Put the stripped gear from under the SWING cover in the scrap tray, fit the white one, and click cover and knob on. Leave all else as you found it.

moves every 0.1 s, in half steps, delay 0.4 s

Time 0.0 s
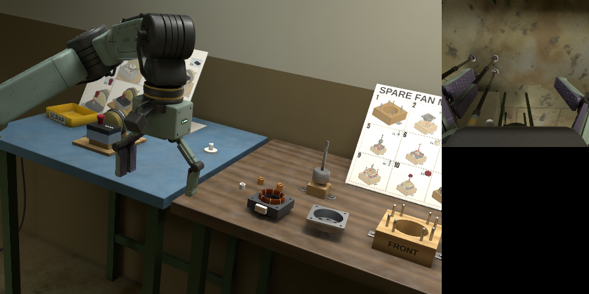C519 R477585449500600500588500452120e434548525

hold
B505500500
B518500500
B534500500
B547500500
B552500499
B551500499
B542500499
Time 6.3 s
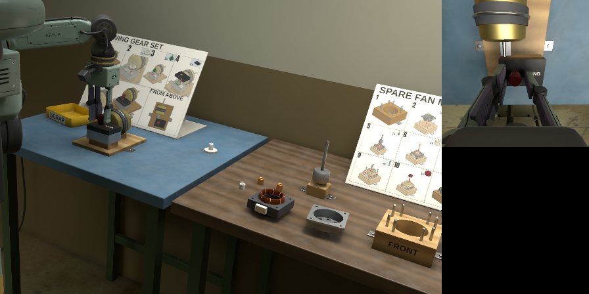C519 R421608604500600500587500450032e339563572

hold
hold
hold
hold
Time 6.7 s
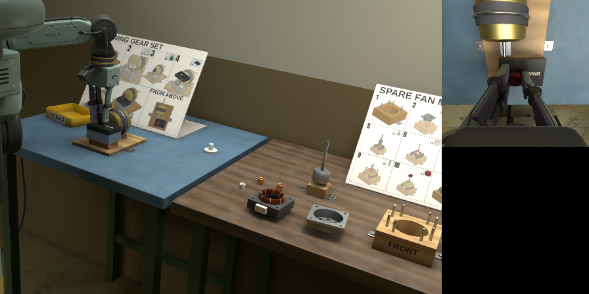C519 R421608604500600500587500450019e339564572

hold
R500492500
R500486500
R500486500e501486496
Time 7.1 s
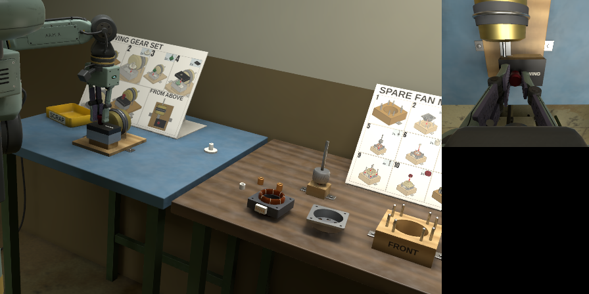C519 R421608604500600500587500450018e339564572

R500490500
R500492500
R500494500
R500494500
R500492500
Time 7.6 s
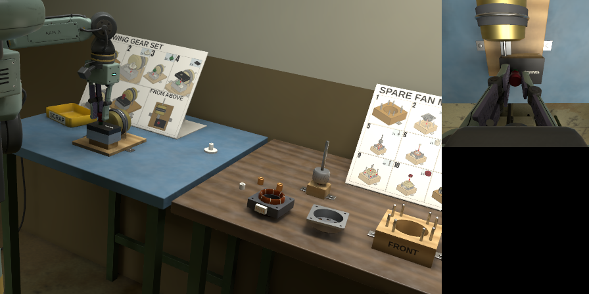C519 R421606604500600500587500450018e339561571

R500492500
R500494500
R500492500
R500490500
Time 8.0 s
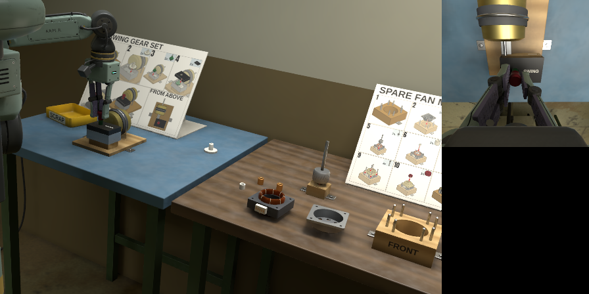C519 R421604604500600500587500450018e339561571

hold
R500498500
hold
hold
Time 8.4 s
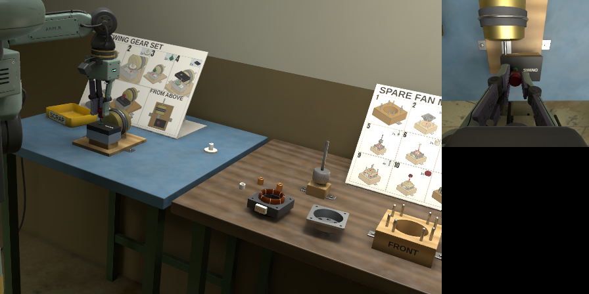C519 R421603604500600500587500450018e339560571

R483504508
R464512516
R440530528
R423546535e450530473
R418560538e448536470
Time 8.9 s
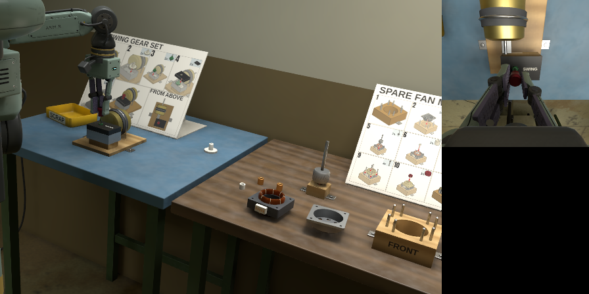C519 R421602604500600500587500450018e339561571

R423566535e455540474
R440566526e465538479
R459564517e477534487
R481552509e487528494
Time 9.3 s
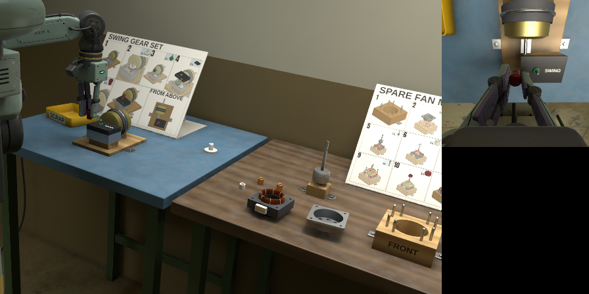C519 R408609611500600500587500450018e329567566

R495536503e494518498
R500518500
R500506500
hold
